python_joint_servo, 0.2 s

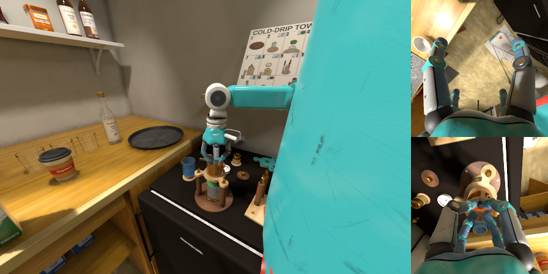R joints 0 64 -14 119 61 -92 0, 307 -433 172, -1 -1 -100, 85 52 -1, 20, tips 0 -16 124, 15 0 123, 0 17 123, -16 0 123. L joints 90 38 -65 86 -84 99 -23, 478 103 428, 0 0 -100, 0 -100 0, 126, tips 0 73 123, 73 0 123, 0 -73 123, -73 0 123. Torso joints 668. Base. Head -58 25. Camera 125 -78 445, 48 -77 -42, -85 -53 0
right.servo_j([0.001, 1.123, -0.242, 2.074, 1.061, -1.602, 0.009])
right.gripper.move(0.020)
right.move_thumb(0.000, -0.016, 0.124)
right.move_index(0.015, 0.000, 0.123)
right.move_middle(0.000, 0.017, 0.123)
right.move_ring(-0.016, 0.000, 0.123)
left.servo_j([1.579, 0.662, -1.143, 1.506, -1.466, 1.726, -0.394])
left.gripper.move(0.126)
left.move_thumb(0.000, 0.073, 0.123)
left.move_index(0.073, 0.000, 0.123)
left.move_middle(0.000, -0.073, 0.123)
left.move_ring(-0.073, 0.000, 0.123)
torso.move(0.668)
base.move(0.000, 0.000, 0.000)
head.move(-1.010, 0.436)

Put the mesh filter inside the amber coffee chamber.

right.servo_j([0.005, 1.126, -0.239, 2.077, 1.068, -1.607, 0.010])
right.move_thumb(0.000, -0.017, 0.124)
right.move_index(0.016, 0.000, 0.123)
right.move_middle(0.000, 0.016, 0.123)
